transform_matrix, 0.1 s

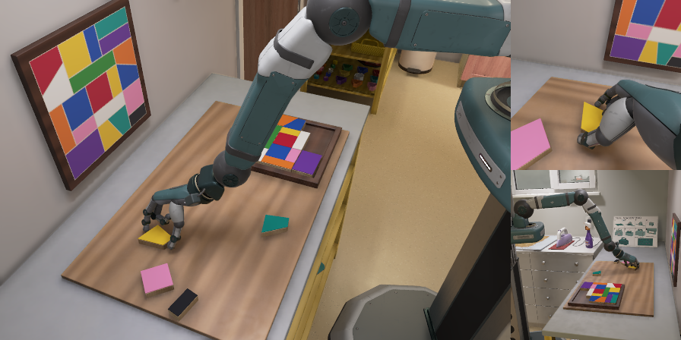R 729 42 34, 30 44 -85, 82 -57 0, 42, tips 15 8 125, 15 86 126, 6 44 74. Base. Camera 492 621 746, 3 -75 -66, -100 -5 0
matrix: 0.483 0.823 0.297 0.729 0.698 -0.567 0.437 0.042 0.528 -0.003 -0.849 0.034; gripper: 0.042; thumb: 0.015 0.008 0.125; index: 0.015 0.086 0.126; middle: 0.006 0.044 0.074
base: 0.000 0.000 0.000

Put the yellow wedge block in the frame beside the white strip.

matrix: 0.484 0.823 0.298 0.729 0.698 -0.568 0.435 0.041 0.528 -0.003 -0.849 0.034; gripper: 0.036; thumb: 0.015 0.012 0.125; index: 0.015 0.083 0.126; middle: 0.006 0.044 0.075
